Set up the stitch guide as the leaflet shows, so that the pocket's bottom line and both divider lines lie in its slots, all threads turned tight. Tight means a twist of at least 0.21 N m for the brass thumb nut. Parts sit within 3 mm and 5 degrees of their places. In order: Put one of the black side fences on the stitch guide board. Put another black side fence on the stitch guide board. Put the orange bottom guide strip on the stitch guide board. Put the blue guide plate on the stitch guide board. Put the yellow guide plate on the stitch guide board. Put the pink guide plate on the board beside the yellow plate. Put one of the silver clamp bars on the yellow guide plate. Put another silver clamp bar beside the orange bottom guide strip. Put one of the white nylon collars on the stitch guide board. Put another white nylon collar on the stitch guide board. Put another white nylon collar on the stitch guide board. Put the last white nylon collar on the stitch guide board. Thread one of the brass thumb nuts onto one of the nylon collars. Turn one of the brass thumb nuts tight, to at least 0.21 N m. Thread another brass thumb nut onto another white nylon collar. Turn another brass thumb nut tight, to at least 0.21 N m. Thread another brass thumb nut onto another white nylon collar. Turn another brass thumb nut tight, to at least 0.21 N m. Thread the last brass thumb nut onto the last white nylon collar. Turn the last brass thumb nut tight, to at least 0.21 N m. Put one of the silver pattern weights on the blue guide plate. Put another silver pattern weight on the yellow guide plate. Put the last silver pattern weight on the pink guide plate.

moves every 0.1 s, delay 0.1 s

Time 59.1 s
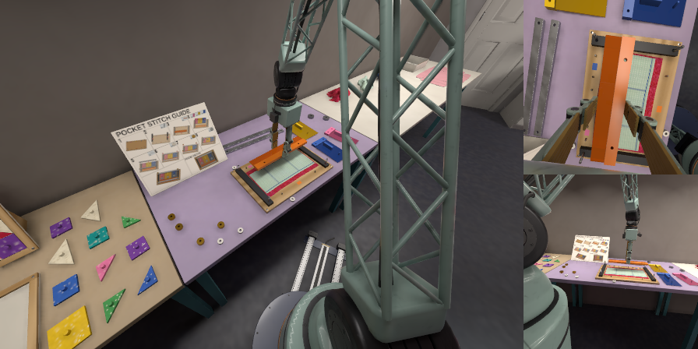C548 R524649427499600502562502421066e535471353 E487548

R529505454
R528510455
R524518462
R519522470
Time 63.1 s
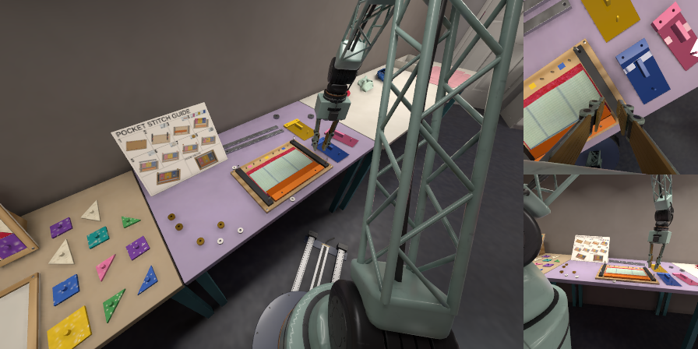C548 R574649439499600498600502502032e563476360 E487548

R537504545502470499500
R535506541503471499500
R530509536503472499500
R521512525503476498500
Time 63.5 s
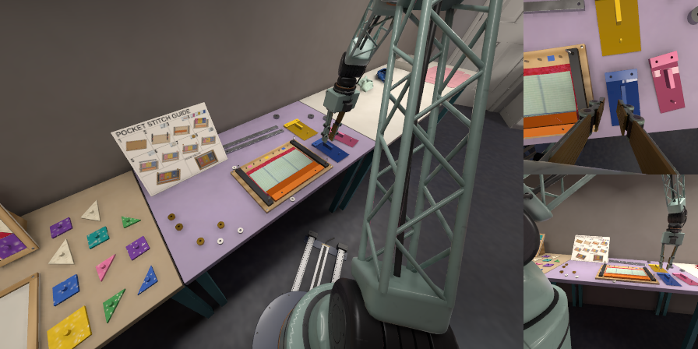C548 R589651456498600498590502543032e572487370 E487548

R512514515502483498500
R504509506502491499500
hold
hold
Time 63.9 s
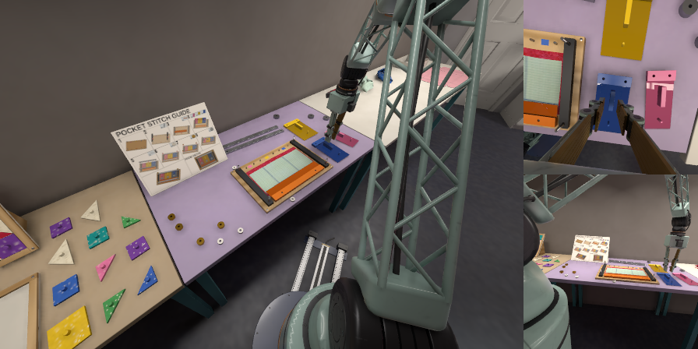C548 R594655462499600499579502562032e575493375 E487548

R500500500501500499500
R500501500
hold
hold
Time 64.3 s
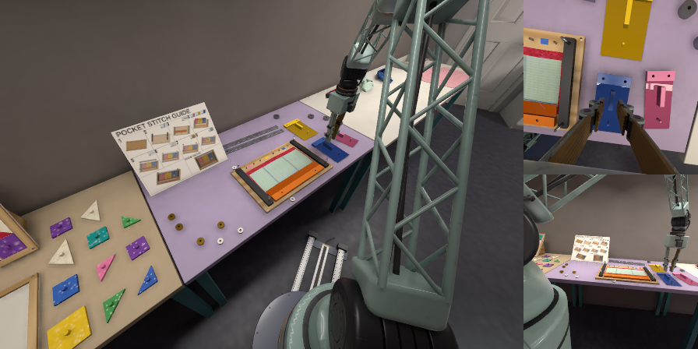C548 R594655462500600500579500562032e575493375 E487548

hold
R501509501
R501518502
R501525502
R501523501
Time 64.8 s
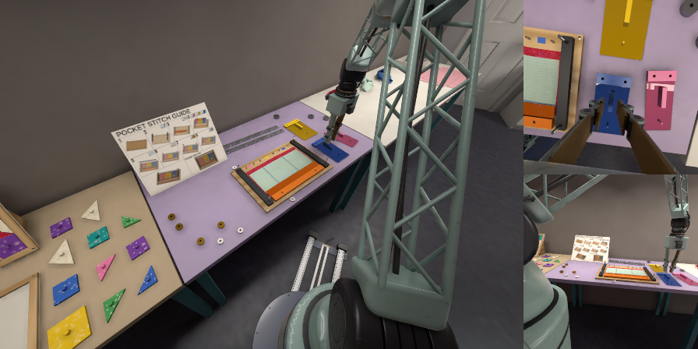C548 R594659462500600500579500562032e575495377 E487548

R501519500
R500513500
R499507500
hold
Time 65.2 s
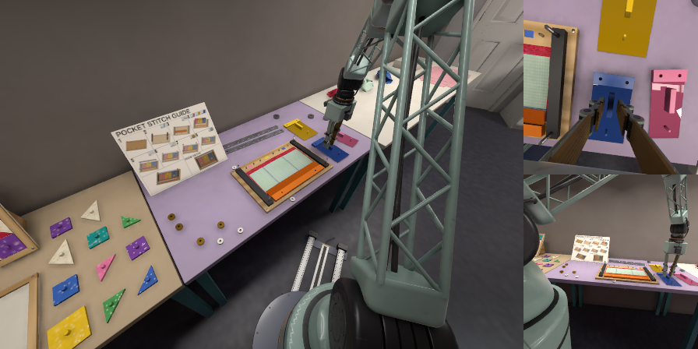C548 R594666462500600500579500562032e576499380 E487548

hold
R500499500500500500468
hold
hold
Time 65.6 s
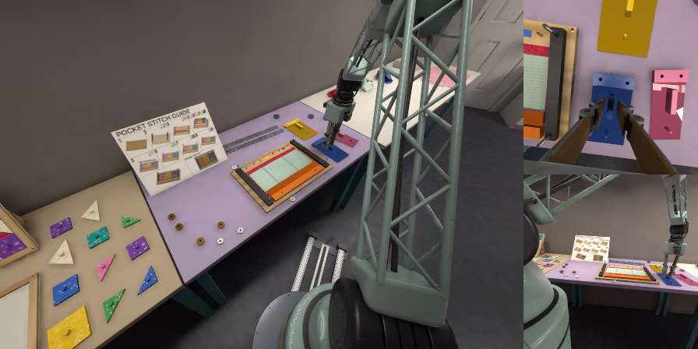C548 R594667462500600500579500562032e576500381 E487548

hold
hold
hold
hold
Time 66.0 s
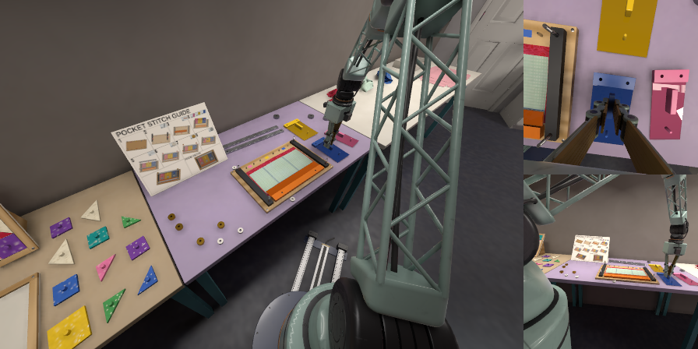C548 R594667462500600500579500562013e576500381 E487548

hold
R500491500
R499480499
R495465498
R489457497
R477456493
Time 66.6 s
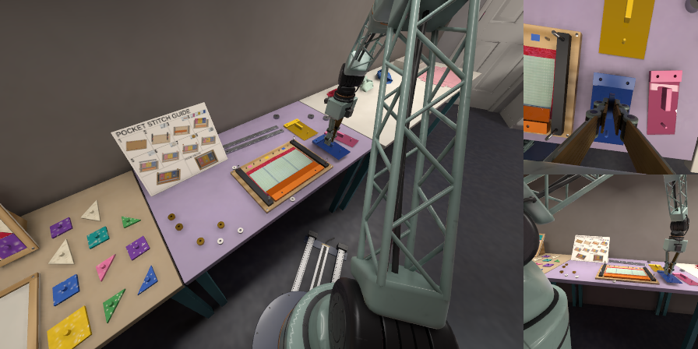C548 R593660462500600500579500562013e575495377 E487548

R467463490
R458475487
R452484485
R450493485
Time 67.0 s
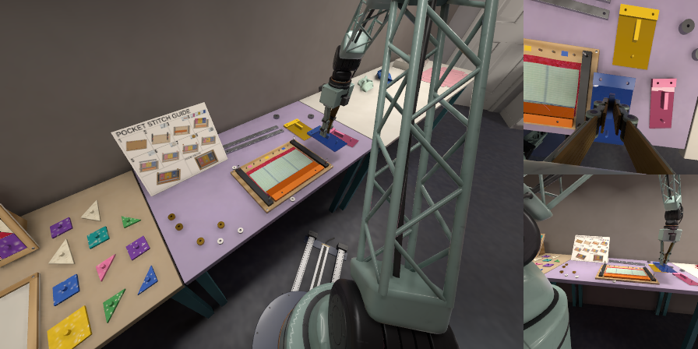C548 R580645458501600501579499562013e566484368 E487548

R450498485
R449500484
R449502484
R451507485
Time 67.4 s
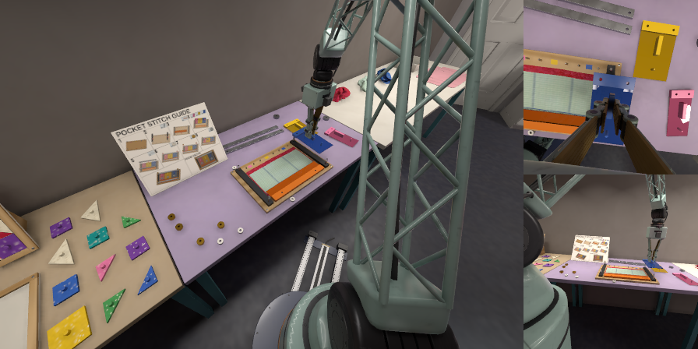C548 R559643452501600500579499562013e554479364 E487548

R455515487
R469526491
R484532495
R495529498499500502500
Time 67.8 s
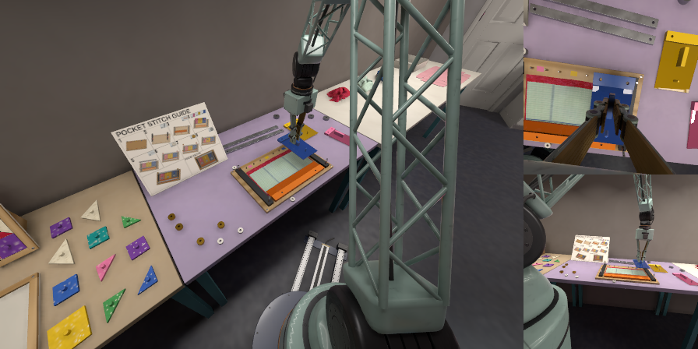C548 R542649446502600500579499562013e544479364 E487548

R499520499
R501509500
hold
R500500500
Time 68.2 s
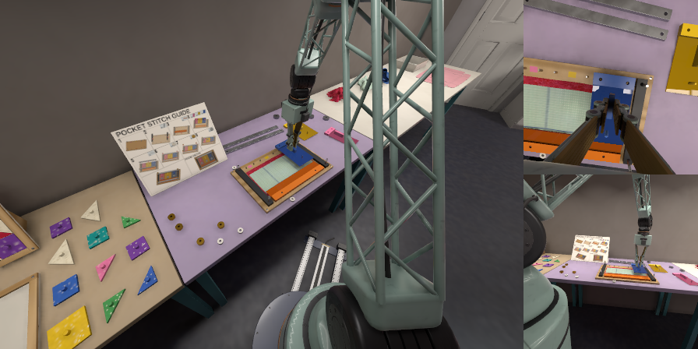C548 R540658446500600499579501562013e544484369 E487548

R500500500
hold
hold
R500502500
R500504500
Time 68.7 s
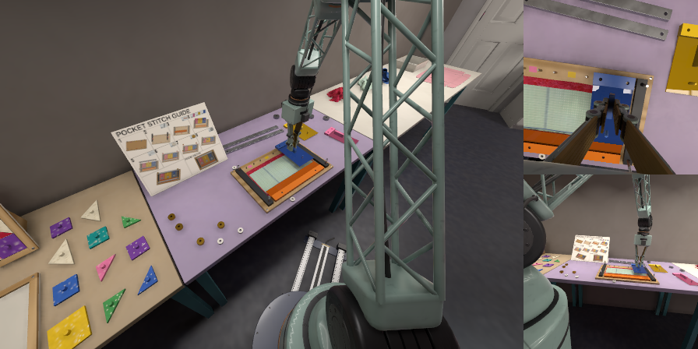C548 R540658446500600499579501562013e544484369 E487548

R500505500
R500504500
R500505500
R500506500
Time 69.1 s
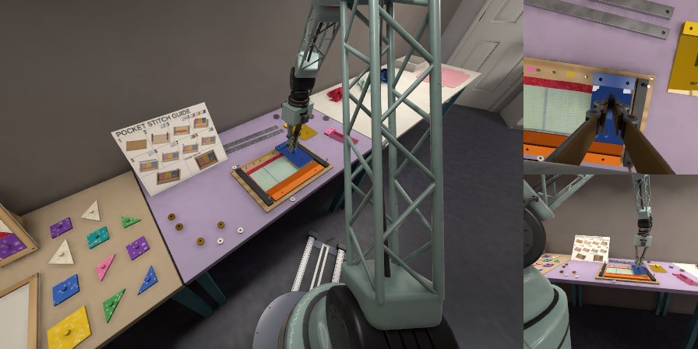C548 R540660446500600499579501562013e544485370 E487548

R500508500
R500507500
R500505500
hold
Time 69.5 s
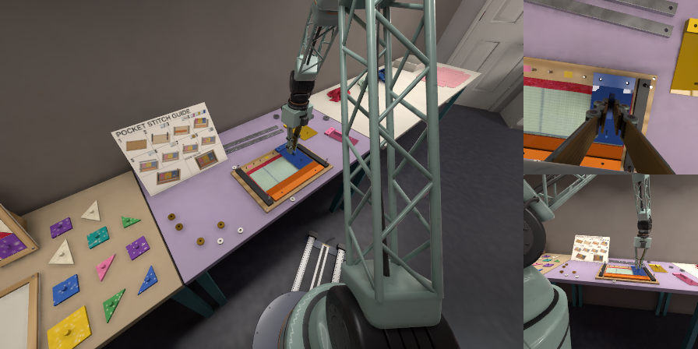C548 R540663446500600499579501562013e544487372 E487548

R500500500
hold
R500500500500500500513
hold
hold
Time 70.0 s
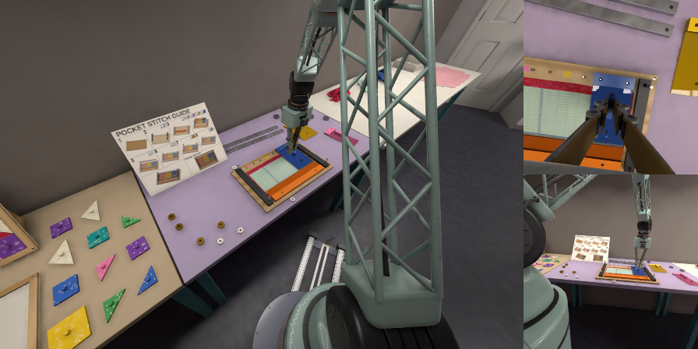C548 R540663446500600499579500562013e544487372 E487548

hold
R500499500
R500492500
R500482501
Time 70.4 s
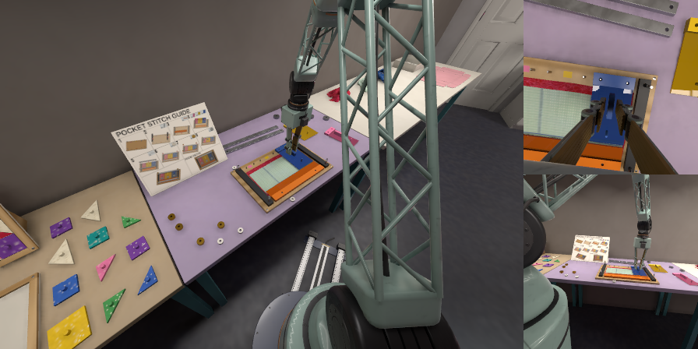C548 R540663446500600499579500562026e544487372 E487548

R502470506
R504466515500500500506
R509475530
R513489543
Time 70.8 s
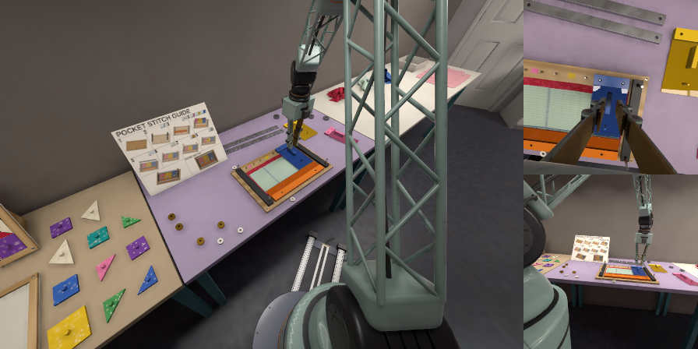C548 R541653449500600500579500562026e544482368 E487548

R515499550
R515501551
R515501552
R515501552502500500500
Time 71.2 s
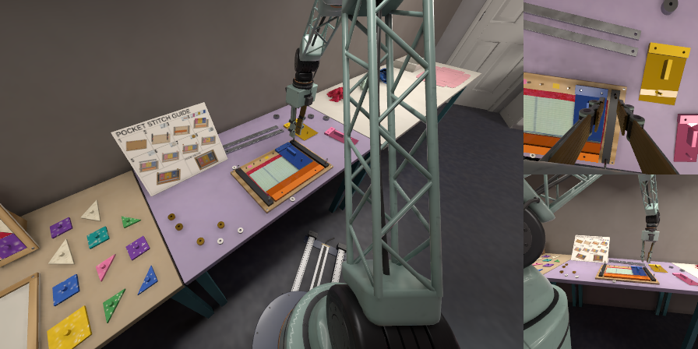C548 R546649467500600498579501562032e548491377 E487548

R515501552
R515502551
R515504551
R515505550
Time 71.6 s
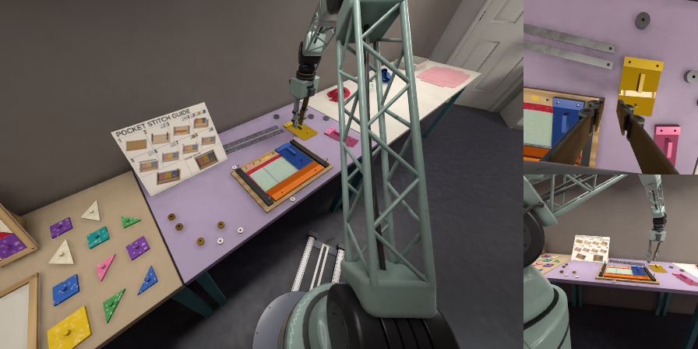C548 R552649488499600498579502562032e551506388 E487548

R514508546503501499500
R511511539
R507513526
R504513515
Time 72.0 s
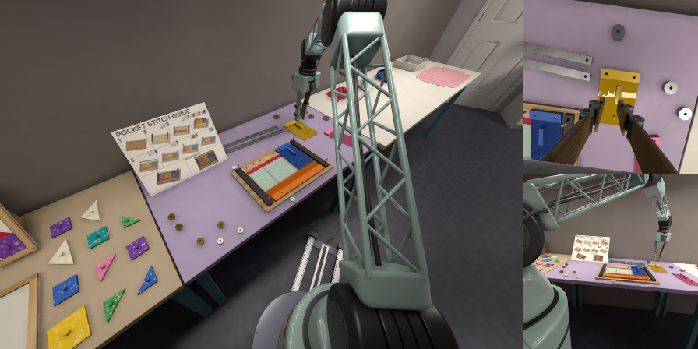C548 R558651507500600498579501561032e554523399 E487548

R502508506
hold
hold
hold
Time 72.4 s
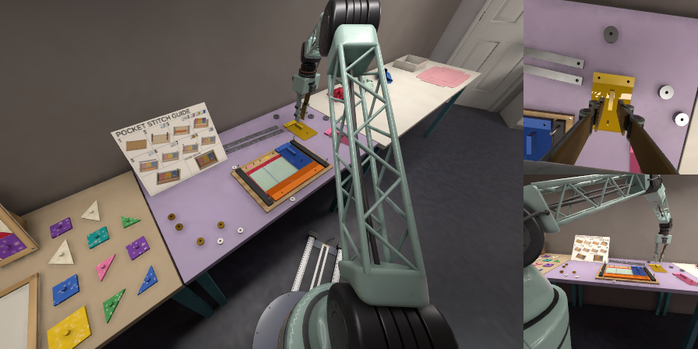C548 R559655511500600499579500561032e555528401 E487548

R500510501
R499519502
R499526502500499500500
R500524501
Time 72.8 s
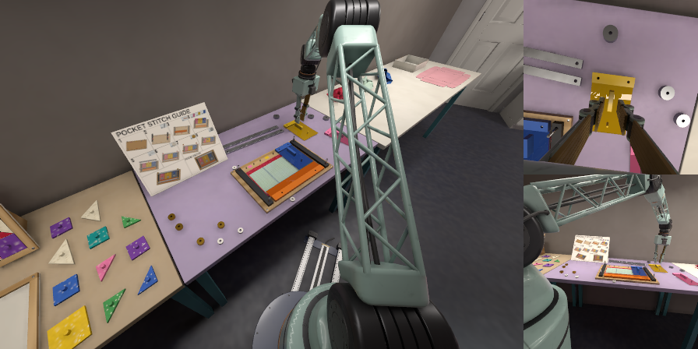C548 R559658511500600500579500561032e555529402 E487548

R501519500
R500514500
hold
R500503500
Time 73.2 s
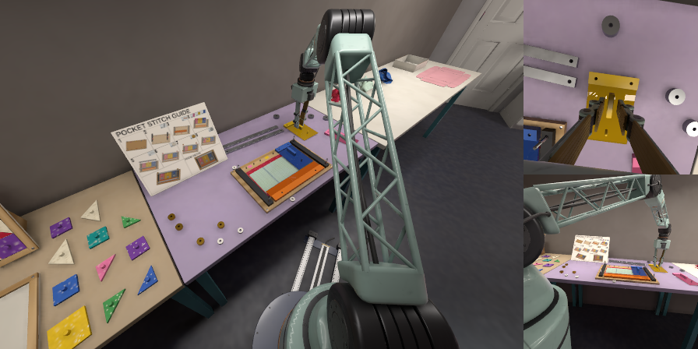C548 R559667511500600500579500562032e555533404 E487548

hold
R500500500500500500468
hold
hold
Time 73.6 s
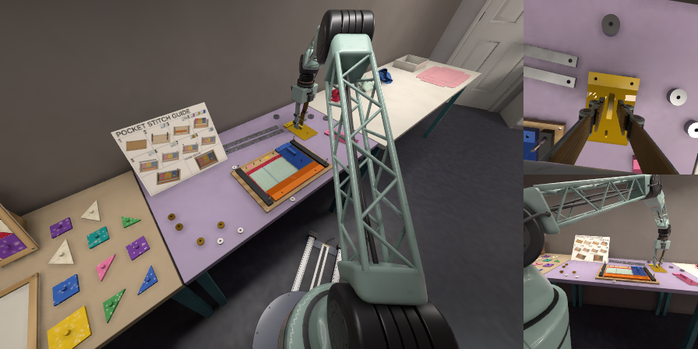C548 R559667511500600500579500562032e555534404 E487548

hold
hold
hold
hold
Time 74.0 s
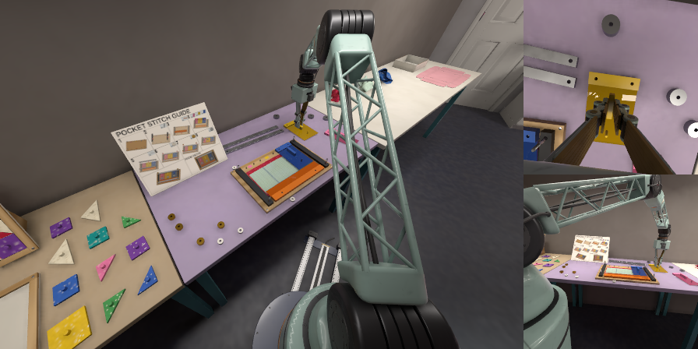C548 R559667511500600500579500562013e555534404 E487548

hold
R500491500
R499480498
R495465491
R490459481
R484464468
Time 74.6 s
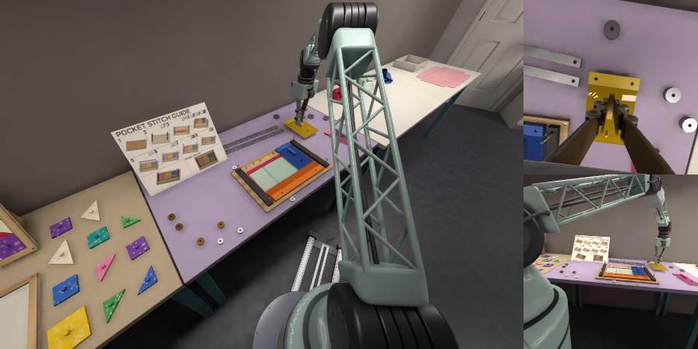C548 R558660510500600500579500562013e554528401 E487548

R479474458
R476484452
R475488451
R475493451
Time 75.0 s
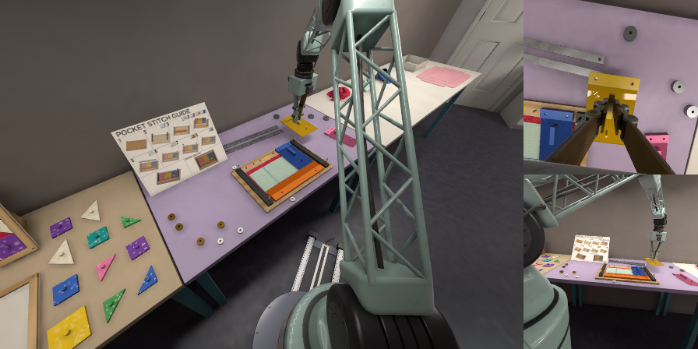C548 R550649494501600502579498562013e550507389 E487548

R474496451
R475498450
R475499450
R475499450
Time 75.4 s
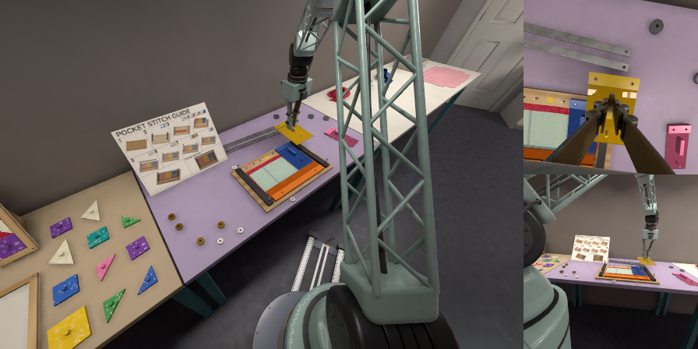C548 R540647473501600502579498562013e544492377 E487548

R475499451
R474501451
R475503451
R475507451
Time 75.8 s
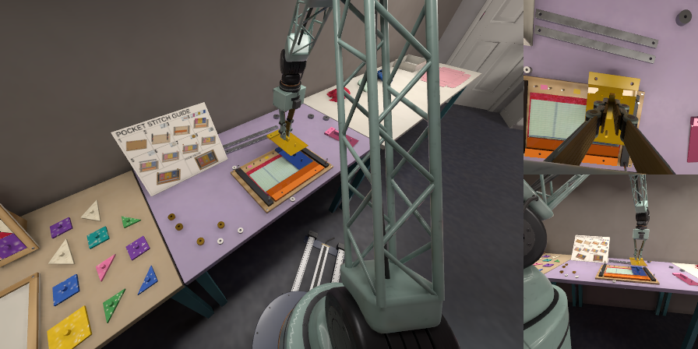C548 R529647453501600502579498562013e538481366 E487548

R476510453
R478516459
R483519467
R489520479
